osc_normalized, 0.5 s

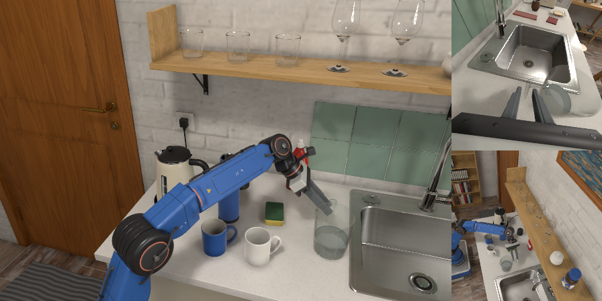R 909 -646 1004, 3 -69 -72, -100 -9 4, 29. Camera -63 -604 1751, 83 26 -50, 30 -95 -1

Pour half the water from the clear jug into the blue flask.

[0.005, -0.139, -0.146, 0.000, 0.000, 0.000, 0.55]
